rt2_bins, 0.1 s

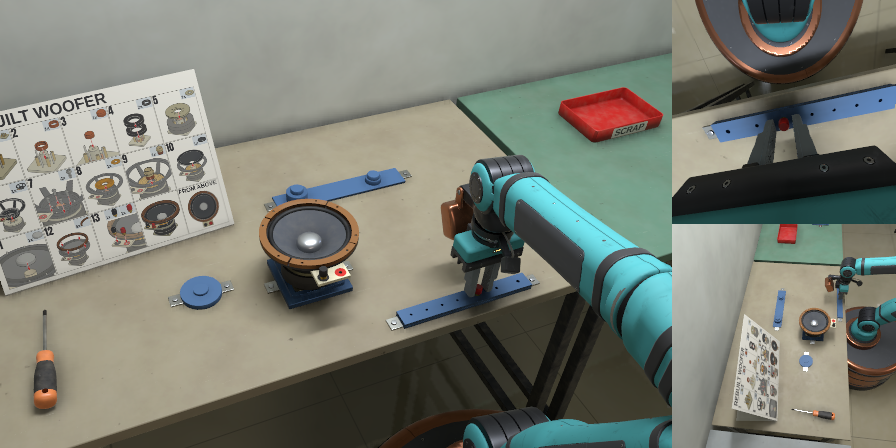R 287 -7 32, 0 0 -100, -15 99 0, 24. Camera -450 467 901, 72 -21 -66, -25 -97 3

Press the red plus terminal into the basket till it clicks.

0 128 128 128 128 128 128 255
